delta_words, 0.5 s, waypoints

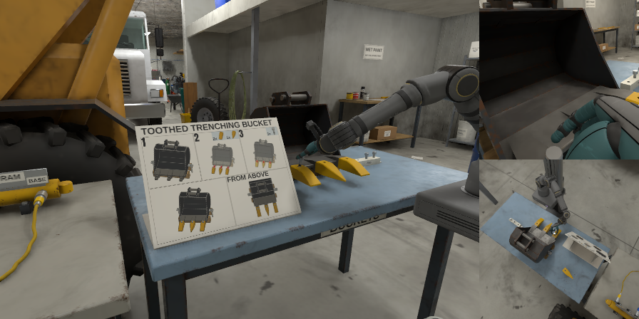R 216 253 936, -64 62 45, 56 -1 83, 16, tips 14 19 104, 14 59 106, 5 37 57. Base. Camera 378, 0 27 96, 100 0 0

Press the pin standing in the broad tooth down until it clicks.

R up 10 near 2 tipnear 1 tipleft 1 open 2t500499500i500501500m500500504 B499501500
